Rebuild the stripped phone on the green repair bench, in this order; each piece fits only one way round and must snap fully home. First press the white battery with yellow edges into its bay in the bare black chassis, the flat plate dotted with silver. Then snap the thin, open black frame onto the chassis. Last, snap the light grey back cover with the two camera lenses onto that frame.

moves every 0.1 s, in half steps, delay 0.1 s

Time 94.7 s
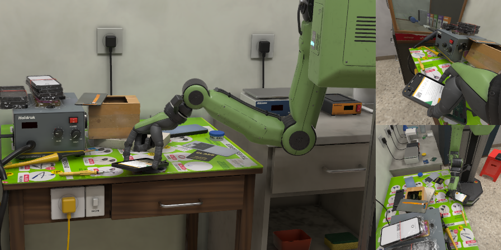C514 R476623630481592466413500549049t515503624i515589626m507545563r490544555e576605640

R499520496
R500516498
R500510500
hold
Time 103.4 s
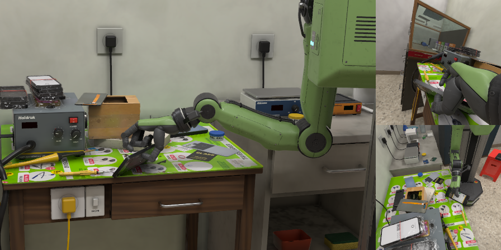C514 R473619628457587474412466532011t517528605i518565605m506545563r489543556e586605639

Rt501504499i500497500
Rt501504499i500497500
R500500500t501505499i501496500
Rt501505499
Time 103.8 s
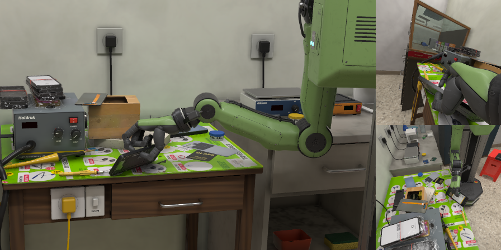C514 R473619628457587474412466532005t518532605i518561605m506545563r489543556e586605639

Rt500505499i500496500
Rt500505498
Rt500505498i500496499
Rt501506498
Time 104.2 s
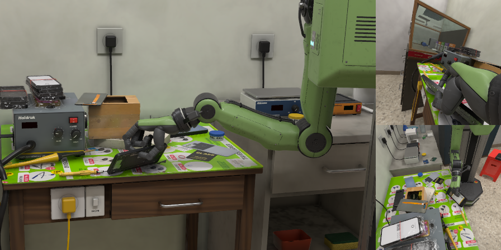C514 R473619628457587474412466532001t518535605i519558606m506545563r489543556e586605639

Ri501496499
Rt501506497i501495499
hold
Rt501507497
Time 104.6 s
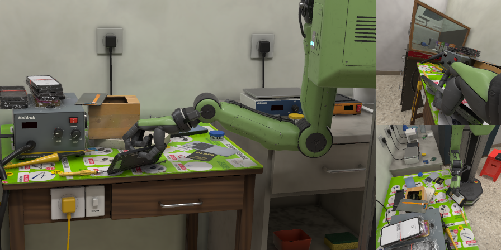C514 R473619628457587474412466532001t518535606i519558606m506545563r489543556e586605639

hold
hold
hold
hold
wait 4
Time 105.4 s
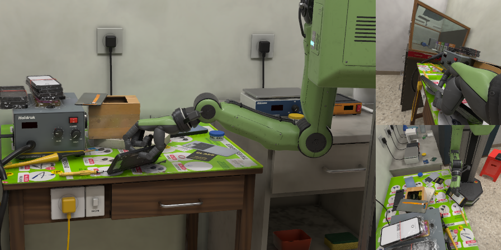C514 R473619628457587474412466533001t517536606i519557607m506545563r489543556e586605639

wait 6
R498500498
hold
hold
hold
R493488503502500488500
R486474508502502478500
R479468515500506476500
